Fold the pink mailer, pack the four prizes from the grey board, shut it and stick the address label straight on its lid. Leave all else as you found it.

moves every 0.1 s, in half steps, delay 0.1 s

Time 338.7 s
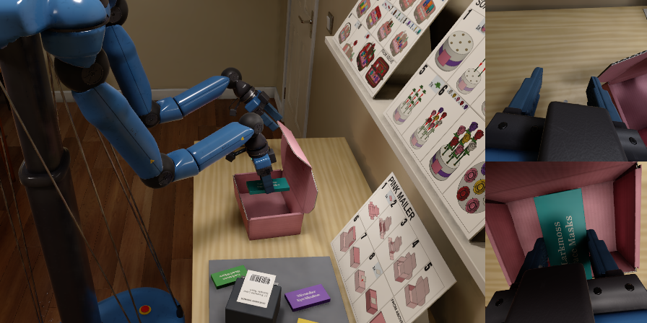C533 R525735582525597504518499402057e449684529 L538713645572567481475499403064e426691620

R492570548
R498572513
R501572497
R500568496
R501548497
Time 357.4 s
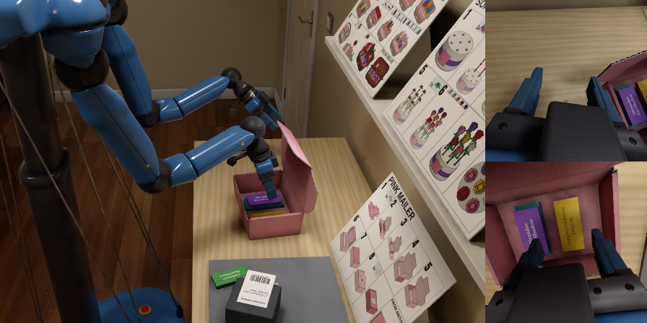C533 R529732561525597505518501402070e445688517 L538713645572567481475499403064e426691620

R504502359499498498500
R483502364497496499500
R445502380498492501497
R409504394498486501500
R391506402497484499500
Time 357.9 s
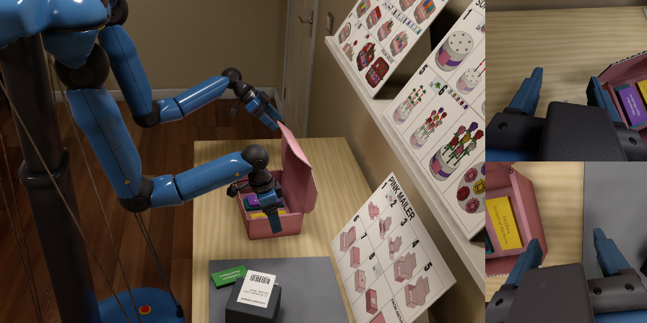C533 R523732525525597507524501403075e428693505 L538713645572567481475499403064e426691620

R388506406499486498500
R388508406500486500500
R397506414498486501500
R439504449498490501500
R480502484
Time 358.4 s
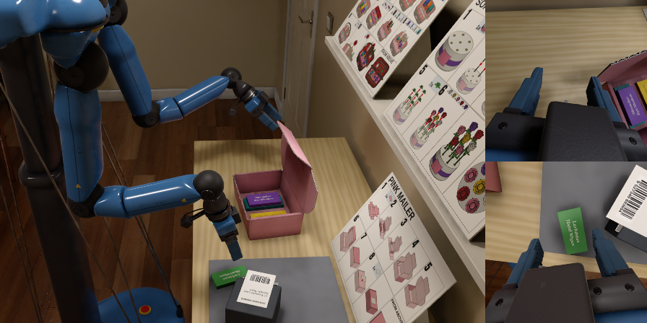C533 R494734500525596510537500407072e402692506 L538713644572567481475499403064e426691620

R499502498
R500502500
R497506499
R491526496
R485548492500498500500
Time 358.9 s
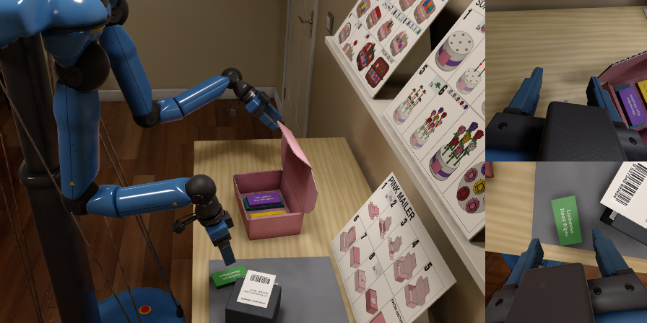C533 R493735499524596510537500407072e401692506 L538713645572567481475499403064e426691620

R488560495
R496564497500498500500
R500566500
R500562500
R500544500
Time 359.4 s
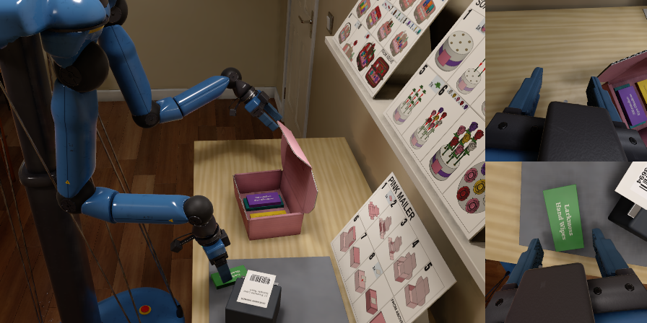C533 R491752498524597510539500408072e399692507 L538713645572567481475499403064e426691620

R500524500500500500470
R498512501
hold
R500502500
hold
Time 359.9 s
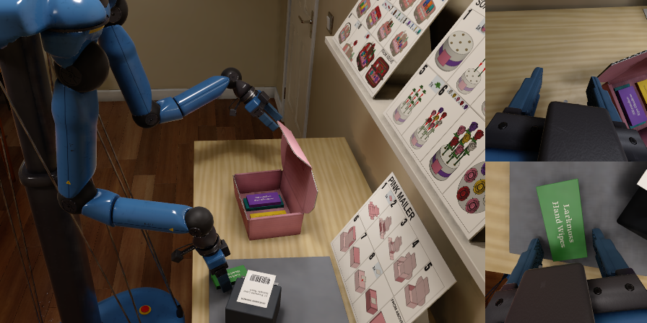C533 R491758499524597510539500408061e399692507 L538713645572567481475499403064e426691620

hold
hold
R499498498
R499492498500500500492
R500476500
R500458500
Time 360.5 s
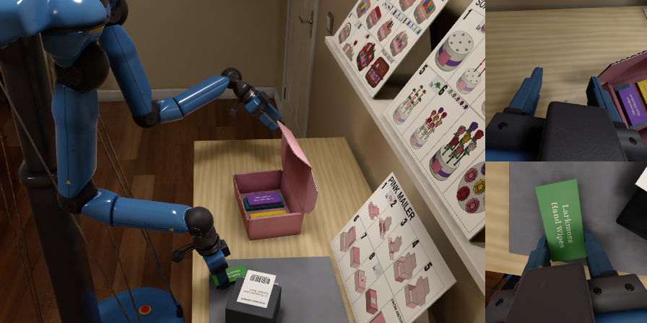C533 R491757498524597510539500408049e399692507 L538713645572567481475499403064e426691620

R498436501
R498422501
R500418500
R500422500
R500452500
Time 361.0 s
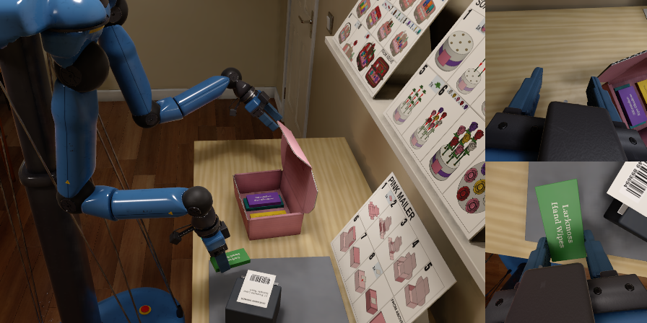C533 R491737498524597510539500408049e400692507 L538713645572567481475499403064e426691620

R502484499500500500500
hold
R500500500
R508500507500502500500
R548498535500508500500
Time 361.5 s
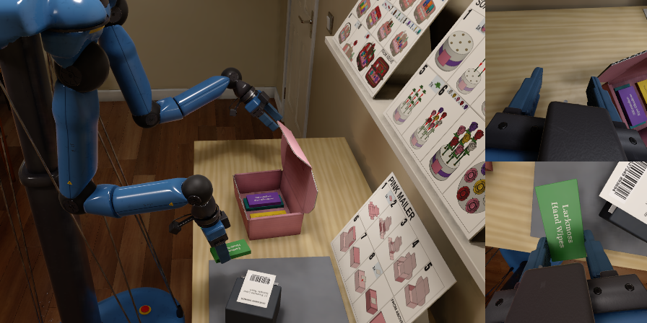C533 R492733498524597510539500408049e401692506 L538713645572567481475499403064e426691620

R592498566500514500500
R613496584500516500500
R617496587502516499500
R614496589502516499500
R601496591502516499500
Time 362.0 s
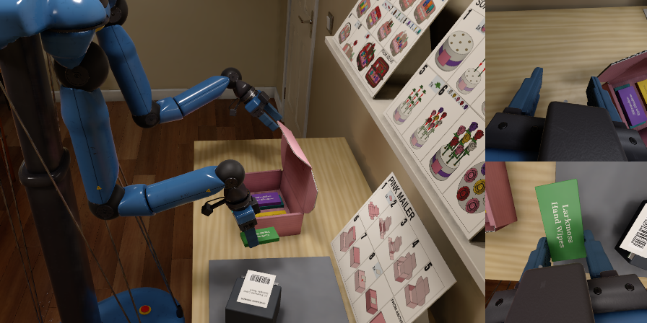C533 R518733518525597506526500403049e429693505 L538713645572567481475499403064e426691620

R563494609502512499500
R523494628
R492498638499502498500
R478504637
R477530617
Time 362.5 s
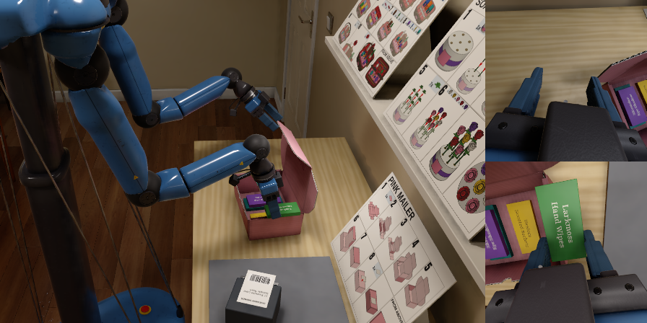C533 R528732551526597504518499402049e442689516 L538713645572567481475499403064e426691620

R483558591
R490566549
R496560514
R497560499
R498556496 L502498499
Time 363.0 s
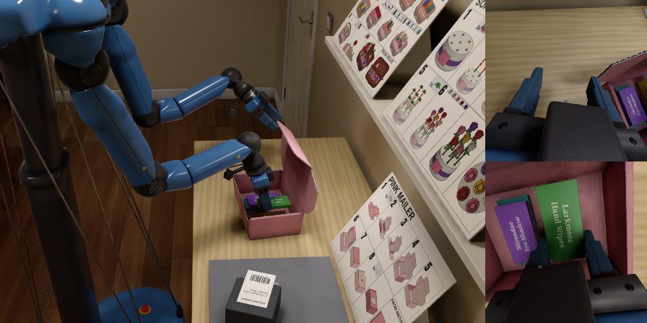C533 R525747567525597504519499402049e443688521 L538713645572567481475499403064e426691620

R499540498 L515498494
R500524500 L530500488
R500516500 L538500486
R500514500 L537500485
R499510498 L525498480502498499500
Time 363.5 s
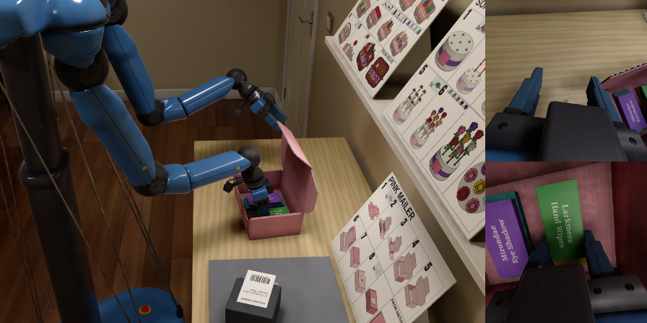C533 R525756567526597504519500402049e444688521 L545713642572567481475499403064e432690621

R499508498 L511498474
R499508498500500500500 L496500475500500500500
L487500480
L479498482
L473498480
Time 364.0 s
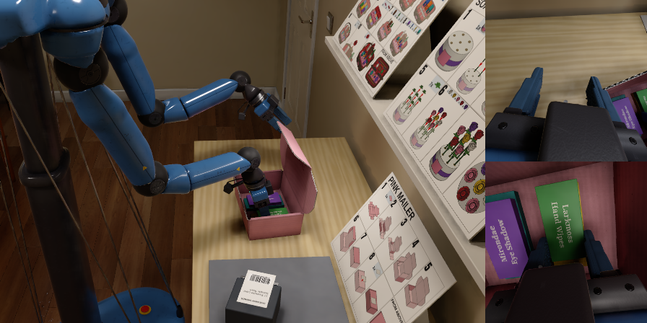C533 R525756567526596505518500402049e444688521 L545713637572567482475500403064e429691619

L469498476500504500500
L467498468500512500500
L463498461498528501500
L463498456498544501500
L480496454500556500500
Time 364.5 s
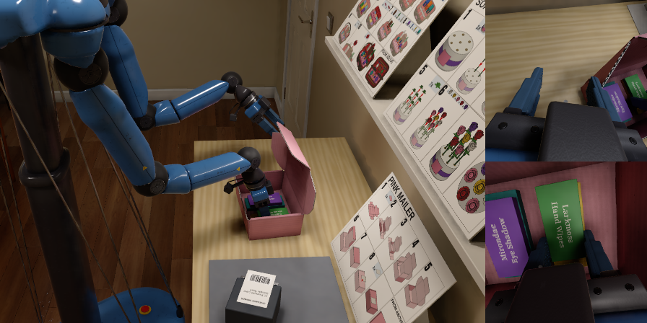C533 R525756567526596505519500402049e444688521 L536712629569567471461500408064e423692617

L502496449500562500500
L517498443500572500500
L522500440499578503500
L523500445499576503500
L522502452499568503476
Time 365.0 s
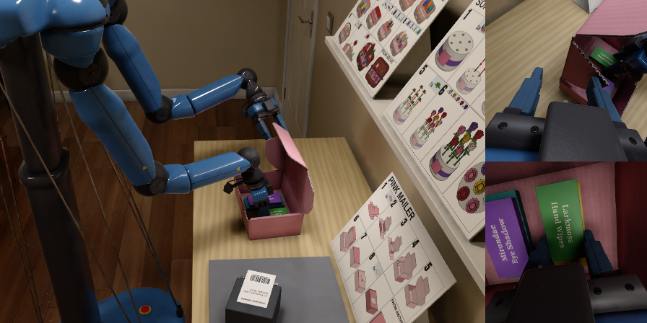C533 R525756567526597505519500402049e444688521 L538712614537567435413500451064e445684625

L518504461498556508500
L512506468495542516460
L514504479498524513460
L516502487500506504460
L516502491500500500460
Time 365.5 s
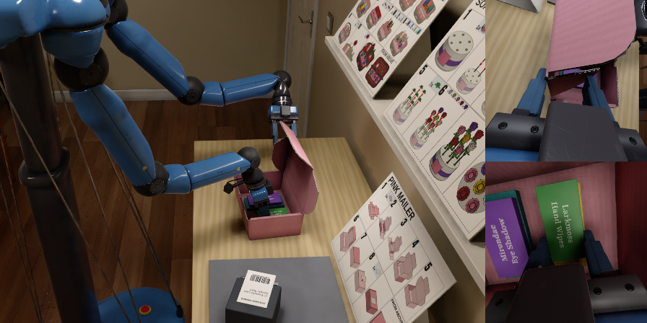C533 R525756567526597505519500402049e444688521 L542713606502566425401491489038e464672627

R498508496500500500515 L513502495500498500469
L510502497
L506502499
R499506498
R499500498
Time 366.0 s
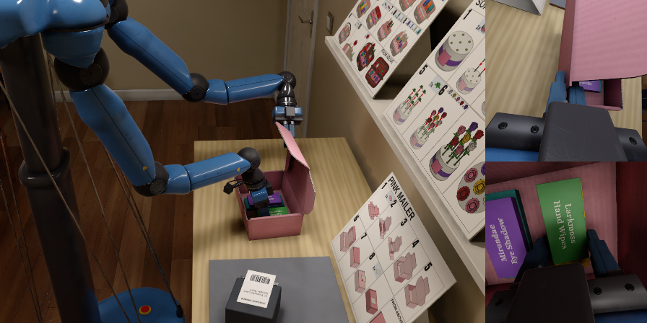C533 R525757567525597505518500402064e444688521 L545713605503566425401491488007e466671627

R500492500
R500482500
R500440500
R499396498500500500504
R501376493503498501500
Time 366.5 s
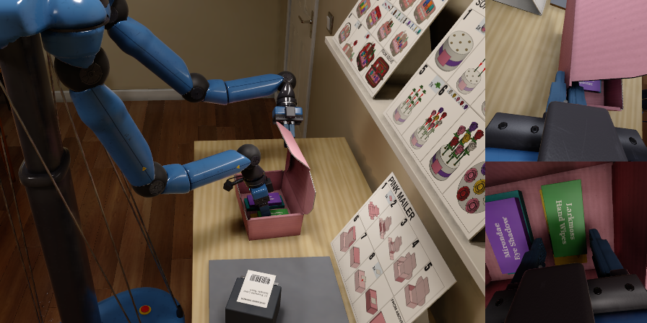C533 R525748567526596505519500402064e442688520 L545713605503566425401492488006e466671627

R504380478506494499500
R513408441512488496500
R519440404518482491497
R521460382520478487500
R523466379519478481500
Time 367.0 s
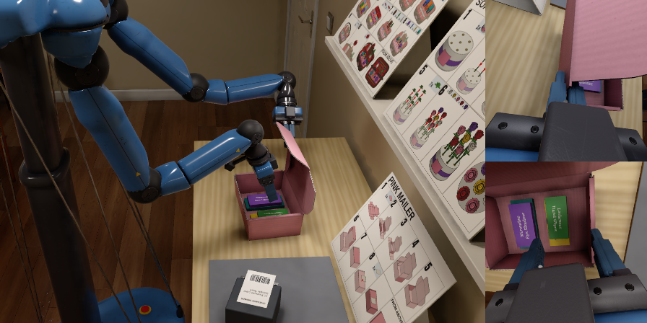C533 R527723551529594519530510405068e438691511 L545713605503566425401492488006e466671627

R533468384516480475507
R548470395513482470500
R578476426512482467500
R606482457508482464500
R623484475503486460500
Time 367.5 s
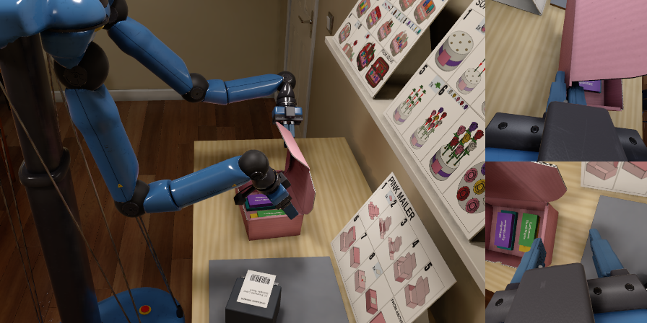C533 R543715525547579539551512415065e440691503 L545713605504566425401492488006e466671627

R619486484499488460500
R571492493499492473500
R524496498
hold
hold
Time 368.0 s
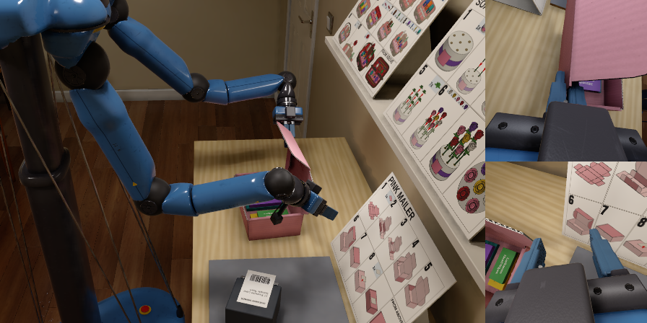C533 R562713522560567544559500419065e448688501 L545713605503566425401491488006e466671627

hold
hold
hold
R499500503
hold
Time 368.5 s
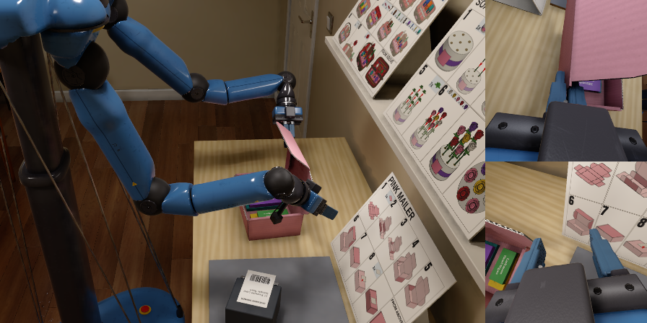C533 R562713522560567544559500419065e448688502 L545713605503566425401492488006e466671627

hold
hold
R519500510500504500500
R534498520
R523498526500504500500
R503498528500502500500
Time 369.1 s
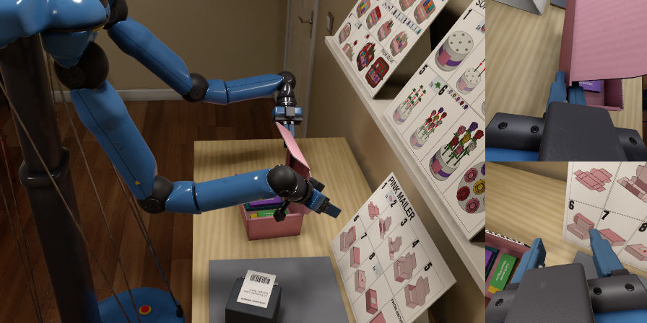C533 R567713525561567543557500418065e452687503 L545713605503566425401492488006e466671627

R488500520
R478498514
R471498509
R467500511
R463500515500496500500
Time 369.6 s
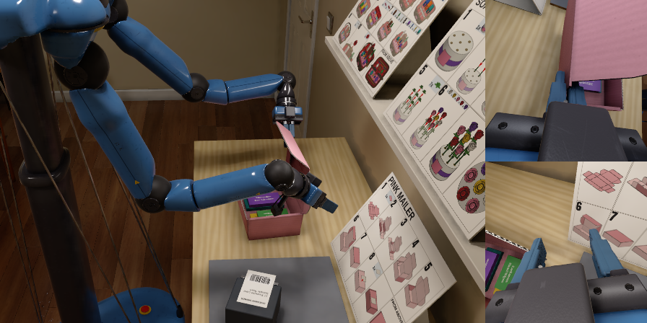C533 R562713529562567542556500417064e446689504 L545713605503566425401491488006e466671628

R459500522501488502500
R453500527501472502500
R451500531500456500500
R464500538500446500500
R483502548500438500500
